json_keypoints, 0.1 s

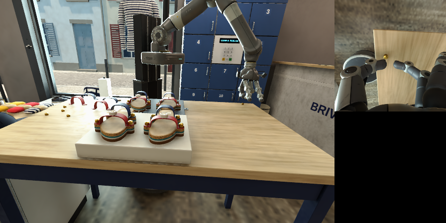R 646 135 43, 8 -11 -99, 65 -75 14, 16, tips 0 -21 158, 30 124 158, 0 18 160, -30 124 157. Base. Camera 932 -823 284, -65 67 -36, 71 70 3
{"arm": {"points": [636.4, 148.2, 161.6, 634.9, 148.6, 40.3, 658.1, 122.0, 45.2], "thumb": [0.0, -20.9, 158.1], "index": [30.3, 123.5, 158.1], "middle": [0.0, 18.1, 159.8], "ring": [-30.3, 124.5, 157.0]}, "base": [0.0, 0.0, 0.000]}

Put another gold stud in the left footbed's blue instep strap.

{"arm": {"points": [633.4, 149.7, 151.0, 632.3, 150.5, 29.7, 655.5, 123.8, 34.5], "thumb": [0.0, -20.8, 158.2], "index": [30.3, 124.2, 157.6], "middle": [0.0, 18.4, 160.0], "ring": [-30.3, 124.6, 156.9]}}
